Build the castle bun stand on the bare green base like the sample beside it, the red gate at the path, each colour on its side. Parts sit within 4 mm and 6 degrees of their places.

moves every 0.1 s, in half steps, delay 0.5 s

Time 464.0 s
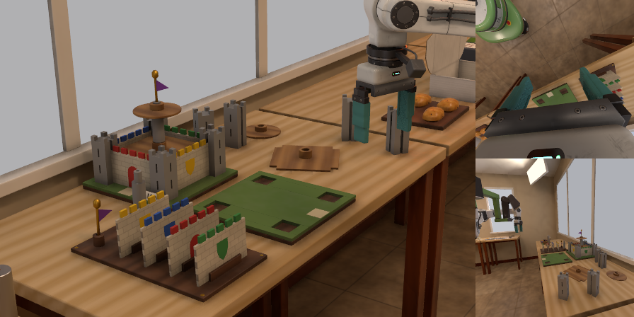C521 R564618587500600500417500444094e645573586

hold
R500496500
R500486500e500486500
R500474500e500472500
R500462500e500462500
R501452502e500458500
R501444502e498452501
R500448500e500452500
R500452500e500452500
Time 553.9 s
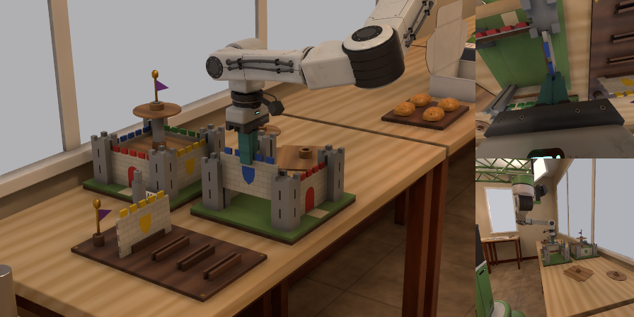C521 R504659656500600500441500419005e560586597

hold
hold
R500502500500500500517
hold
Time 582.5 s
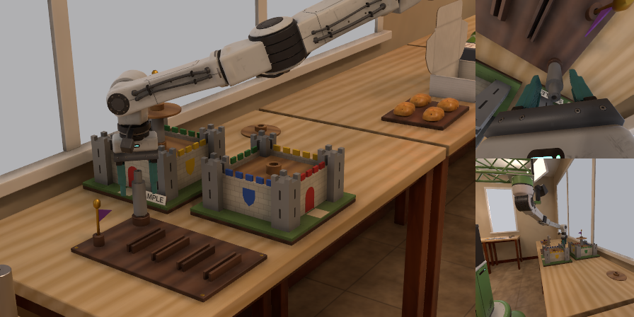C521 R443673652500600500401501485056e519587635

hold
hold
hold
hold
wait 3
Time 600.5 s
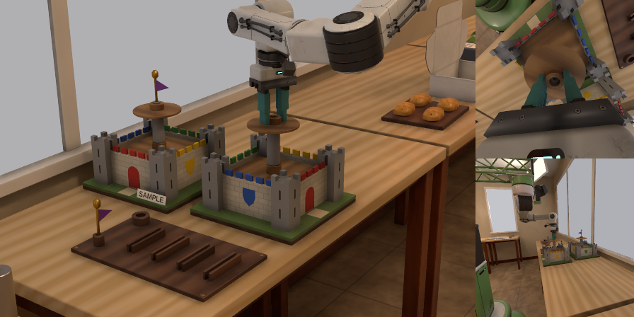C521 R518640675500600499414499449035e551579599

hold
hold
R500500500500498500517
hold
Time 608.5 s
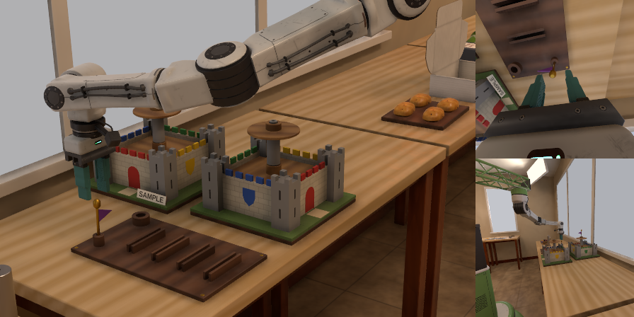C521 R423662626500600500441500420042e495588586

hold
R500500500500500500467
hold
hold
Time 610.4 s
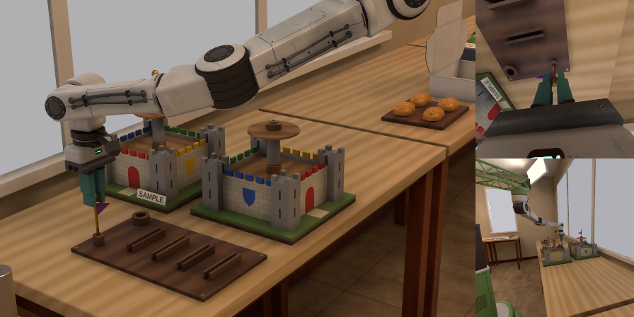C521 R423665626500600500441500420015e495590588

R598440549e517480461
R600440550e512484473
R601440552e509484479
R601440552
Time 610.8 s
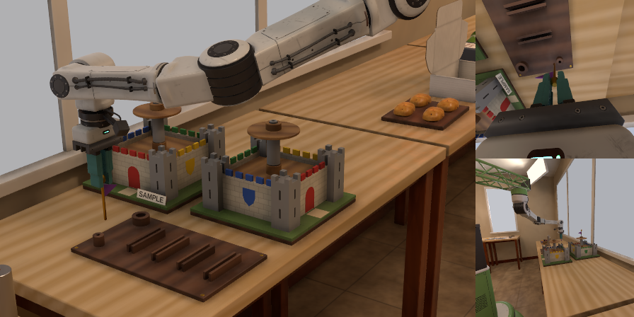C521 R429655629499600500441499420015e496587583

R599438551
R599438553
R599440553e486480512
R602440554e476450515
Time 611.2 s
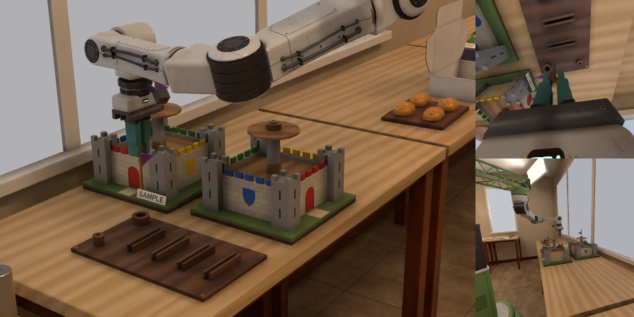C521 R449642639499600500441499420015e500583575

R602442554e470446525
R602444554e467442536
R602444554e465438544
R605448554e462448560
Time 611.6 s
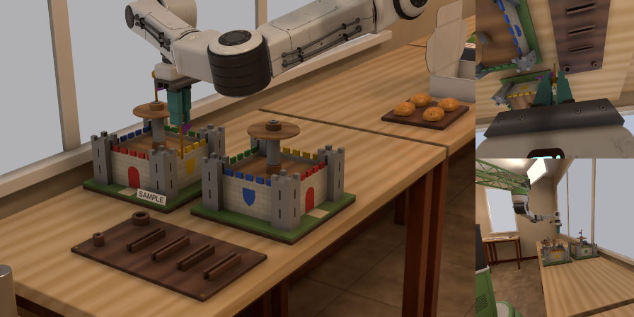C521 R473628651499600500441499420015e500579574

R602454554e462462573
R596462550
R577480540
R555502529
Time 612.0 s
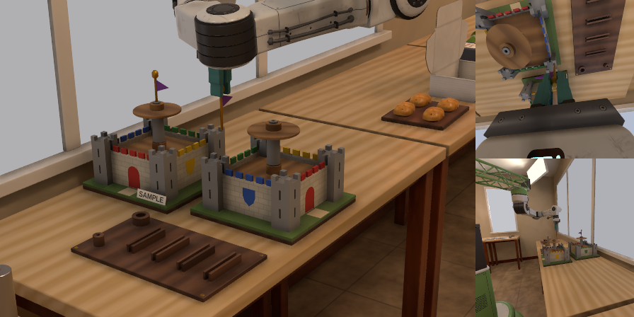C521 R495616662499600499441499420015e493566581

R530520518
R512530509
R504522503500502500500
hold
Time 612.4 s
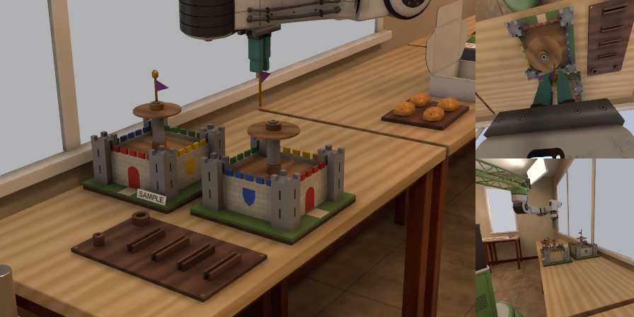C521 R514609672499600499441499420015e486560596

R500500500
hold
hold
hold
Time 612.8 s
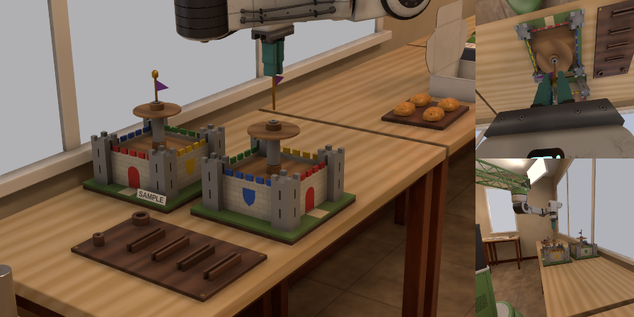C521 R518613674500600500440500420015e484563600

hold
R500500500
R497504499500498500500
R497508499
R499508498
R500510500
R500510500
R500510500
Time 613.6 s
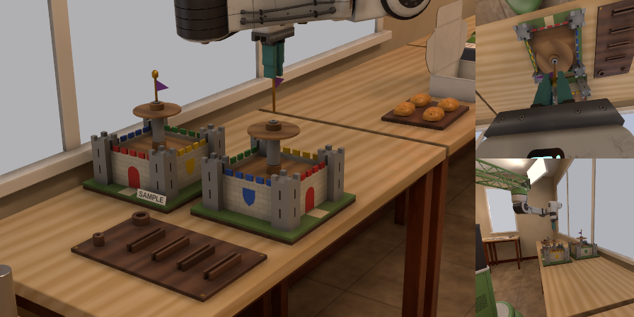C521 R518614674500600500440500420015e484564600

R502510499
R502512499
R500512500
R501510502
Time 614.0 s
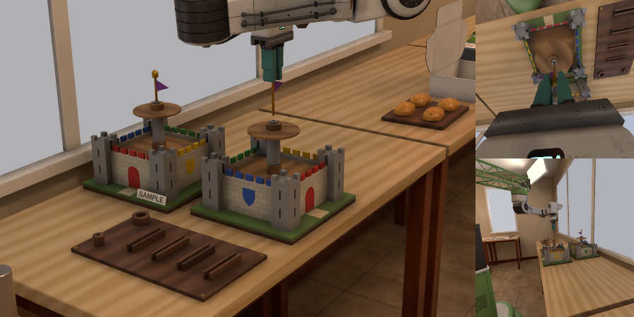C521 R517616674500600500441500419015e485565599

R501510502
R500510500
R499510498
R500510500
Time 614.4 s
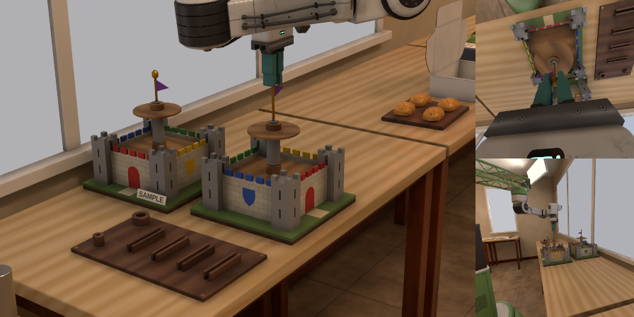C521 R518619674500600500441500420015e485567599

R500512500
R500512500
R502510499
R502510499
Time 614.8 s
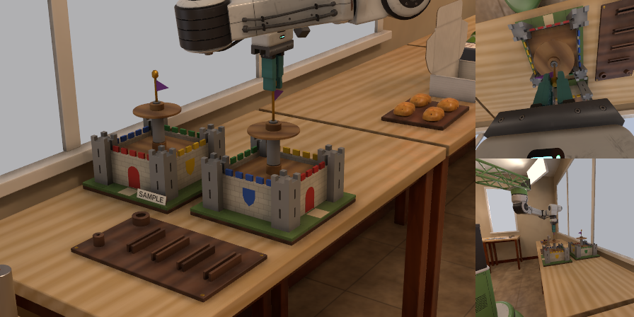C521 R518621674500600500441500420015e485569599

R500510500e500500500
R500508500
hold
hold
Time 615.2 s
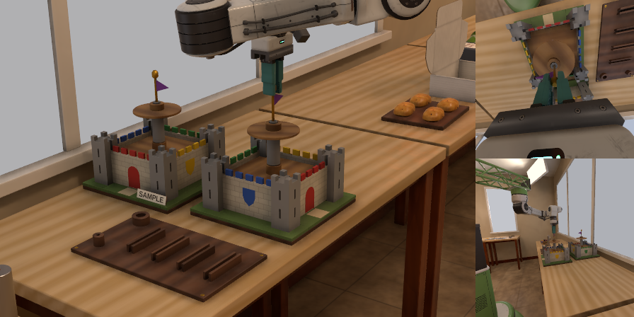C521 R518624674500600500441500420015e485570599

R500500500500500500517
hold
hold
hold
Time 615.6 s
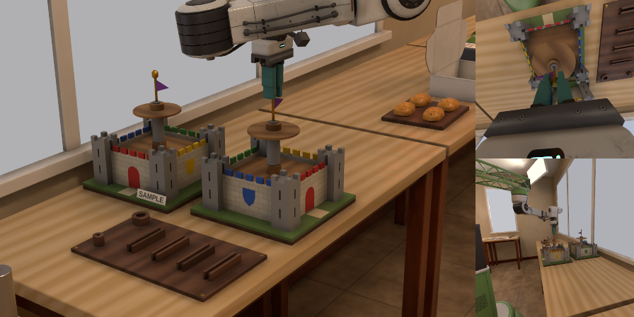C521 R518625674500600500441500420015e485570599

hold
hold
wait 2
R500482500
R501464502500500500540
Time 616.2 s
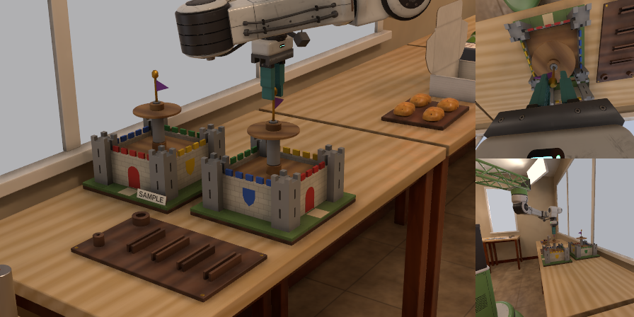C521 R518625674500600500441500420028e485570599

R506452503500500500540
R514450508500500500540
R535454522500500500540
R560460538500500500540e480470584
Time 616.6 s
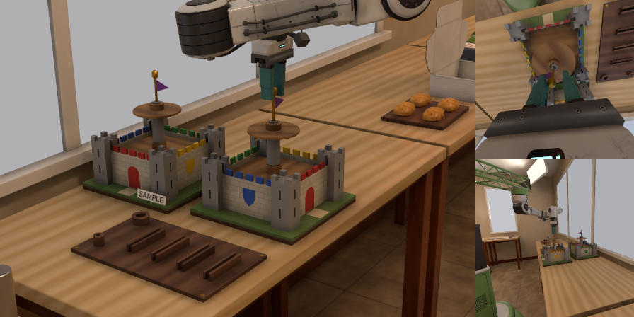C521 R517624674500600500441500419032e485570599

R581468552500500500537e481468615
R592472557e488470636
R592476555
R582482551
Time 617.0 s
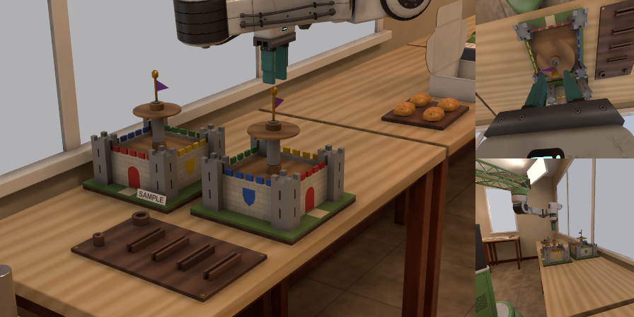C521 R520615676500600500441500419039e484566601

R563484541
R544488526
R521494514
hold
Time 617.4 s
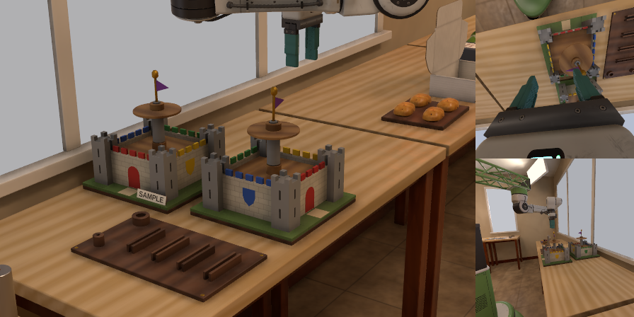C521 R539608688499600500441499419079e481558631

hold
hold
hold
hold
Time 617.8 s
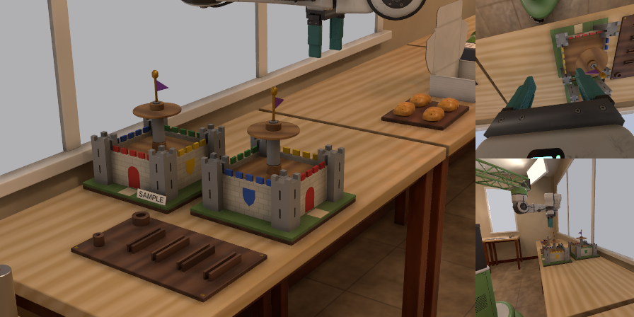C521 R549605694500600500441499419080e483555647

hold
hold
hold
hold
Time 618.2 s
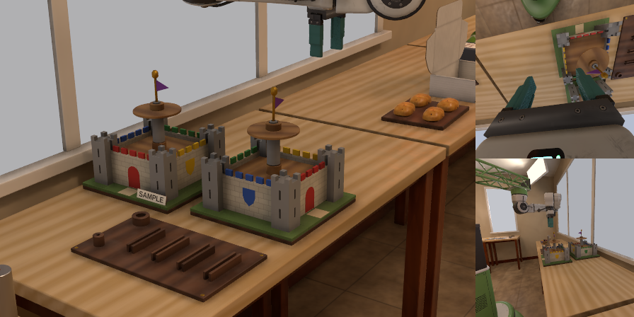C521 R549605694500600500441500419080e483555647

hold
hold
hold
hold
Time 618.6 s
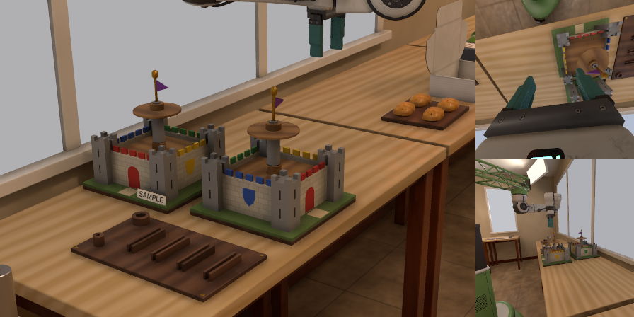C521 R549605694500600500441500419080e483555646

hold
hold
hold
hold
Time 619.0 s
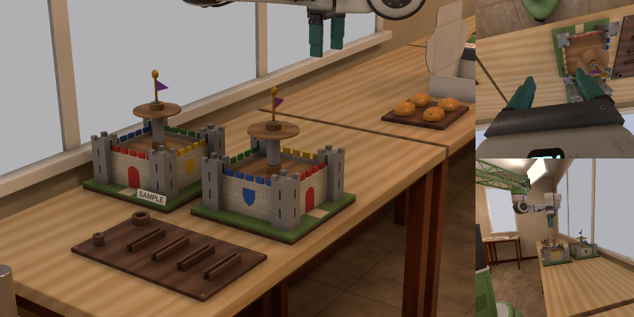C521 R549605694500600500441500419080e483555646

done
